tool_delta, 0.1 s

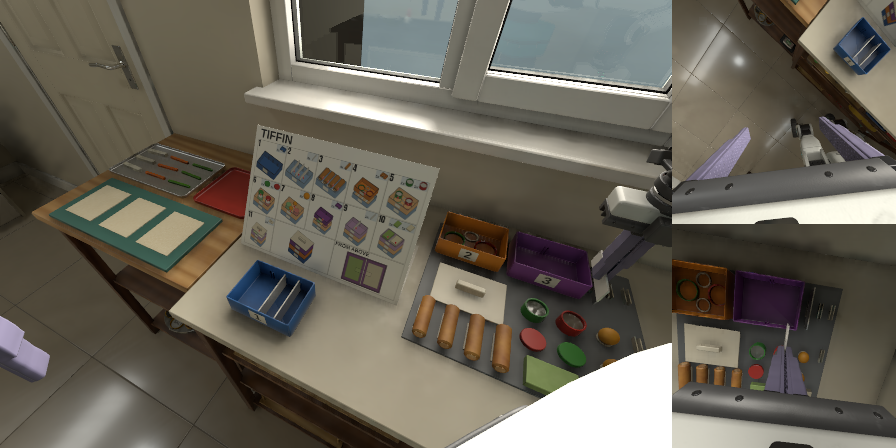R 493 449 337, 2 100 2, 90 -1 -44, 2. L -348 290 83, 0 100 0, 91 0 41, 128. Base. Head -24 44. Camera 585, 0 70 72, 100 0 0

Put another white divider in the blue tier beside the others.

R476452498501500500498 L500500500 B500500500 E501500
